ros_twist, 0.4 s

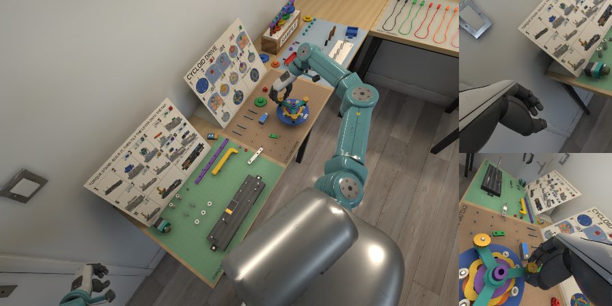R 441 -607 93, -1 -1 -100, 67 74 -1, 17, tips 14 31 125, 24 63 126, 6 63 125. L 571 318 143, -1 0 -100, -95 30 1, 16, tips 15 -31 125, 24 -63 126, 7 -63 126. Base. Camera 156 47 916, 36 -33 -87, -83 -55 -13

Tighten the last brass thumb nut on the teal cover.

right_twist: {linear: {x: 0.000, y: 0.001, z: 0.000}, angular: {x: 0.00, y: 0.01, z: -1.89}}
right_gripper: {position: 0.002}
right_thumb: {thumb_x: 0.002, thumb_y: 0.006, thumb_z: -0.003}
right_index: {index_x: 0.000, index_y: -0.008, index_z: -0.004}
right_middle: {middle_x: 0.001, middle_y: -0.006, middle_z: -0.003}
left_twist: {linear: {x: 0.000, y: 0.000, z: 0.000}, angular: {x: 0.00, y: 0.00, z: 0.00}}
left_gripper: {position: 0.016}
left_thumb: {thumb_x: 0.000, thumb_y: 0.000, thumb_z: 0.000}
left_index: {index_x: 0.000, index_y: 0.000, index_z: 0.000}
left_middle: {middle_x: 0.000, middle_y: 0.000, middle_z: 0.000}
cmd_vel: {linear: {x: 0.000, y: 0.000}, angular: {z: 0.000}}
